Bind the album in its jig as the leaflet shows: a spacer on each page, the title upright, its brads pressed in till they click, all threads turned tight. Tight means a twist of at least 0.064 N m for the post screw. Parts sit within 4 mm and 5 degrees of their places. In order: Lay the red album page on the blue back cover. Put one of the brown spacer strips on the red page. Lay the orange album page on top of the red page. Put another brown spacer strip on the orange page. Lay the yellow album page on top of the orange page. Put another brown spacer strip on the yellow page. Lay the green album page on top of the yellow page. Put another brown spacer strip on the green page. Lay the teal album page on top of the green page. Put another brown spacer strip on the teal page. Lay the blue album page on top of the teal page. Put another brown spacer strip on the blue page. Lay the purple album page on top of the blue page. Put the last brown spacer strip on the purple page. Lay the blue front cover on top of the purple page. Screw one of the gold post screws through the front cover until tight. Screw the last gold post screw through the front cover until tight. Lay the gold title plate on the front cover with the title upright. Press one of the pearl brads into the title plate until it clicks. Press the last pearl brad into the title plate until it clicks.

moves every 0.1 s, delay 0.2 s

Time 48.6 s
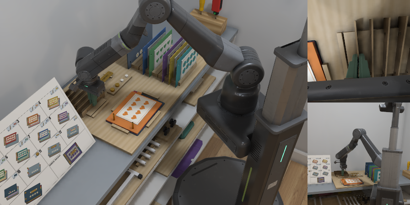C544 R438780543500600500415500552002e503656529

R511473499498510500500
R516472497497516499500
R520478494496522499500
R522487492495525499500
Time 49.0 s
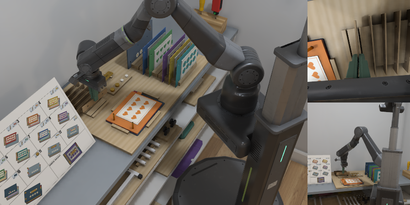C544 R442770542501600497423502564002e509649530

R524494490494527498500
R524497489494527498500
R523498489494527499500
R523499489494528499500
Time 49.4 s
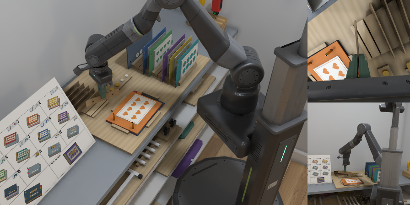C544 R451767539500600490449509586002e515643531

R523499490494528498500
R523498490494527498500
R522498490494527499500
R522499489494527499500
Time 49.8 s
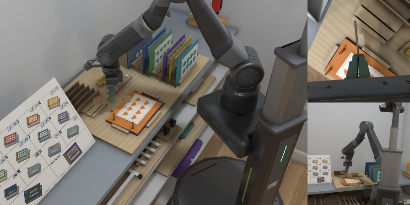C544 R462766534496598481494518598002e522637531

R522503489494527499500
R522509490495527499500
R520517491495523499500
R516521492496518499500
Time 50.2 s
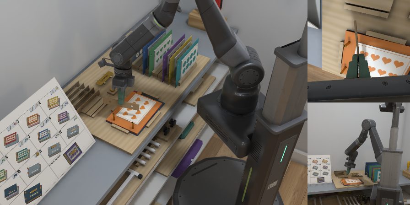C544 R470767529489597477529526592002e527634531

R510518495497511499500
R505512498499505500500
R502506500
R501501500500500500500
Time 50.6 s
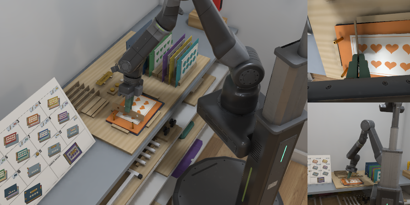C544 R475776527485596475550529581002e524636529

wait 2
R501500501500500500540
R501500501500500500540
R501500500500500500540
R501499500500500500540
R501499500500500500528
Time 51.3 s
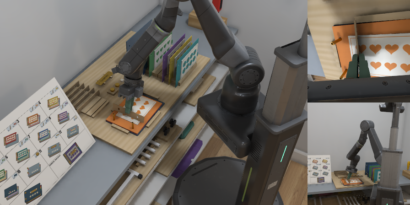C544 R475776527485596475550529581006e524636529

hold
R501500500501500500500
R502502501504500498500
R503505502508500495500
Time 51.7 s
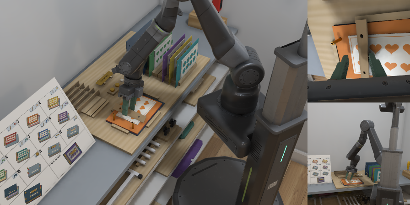C544 R475776527485596475550529581045e524636529

R503507504512500492500
R503507504514500491500
R502506504513500493500
R502505504509500495500
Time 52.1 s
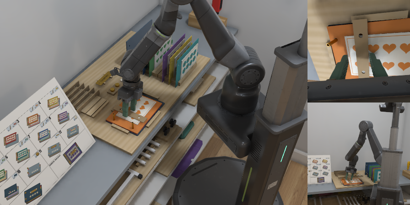C544 R476778528492599486552516584045e522638525

R502503503505500498500
hold
hold
hold
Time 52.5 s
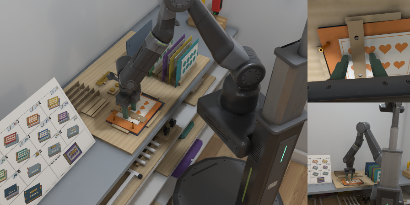C544 R477781529500600500553500585045e520640521

R501500500500500500460
R501500500500500500460
R501500500500500500460
hold
R501500501500500500460
hold
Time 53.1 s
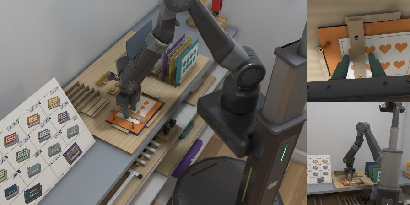C544 R477781529500600500553500585028e520640520

hold
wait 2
R500491497
R498482493
R496477486
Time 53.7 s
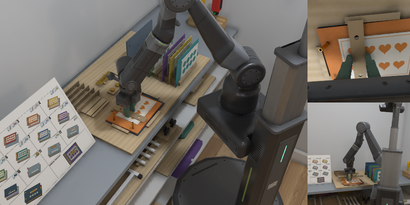C544 R477780529500600500553500585027e521639520

R494478479500499499500
R491485475
R490494477
R492500484
